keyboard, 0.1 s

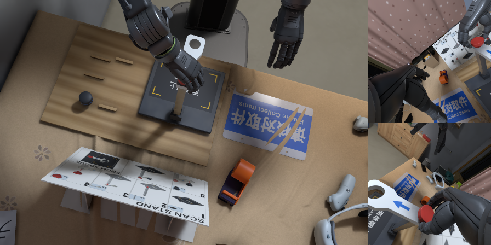R 78 832 386, -1 100 0, 91 1 -42, 40, tips 12 13 104, 17 65 105, 4 65 106, -11 66 102, -23 67 92. L 287 767 446, 0 100 0, 8 0 100, 81, tips 13 10 103, 18 -89 104, 3 -90 105, -11 -90 102, -24 -88 86. Base. Camera 1164, 9 95 30, 100 -9 0

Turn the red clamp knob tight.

R> x1
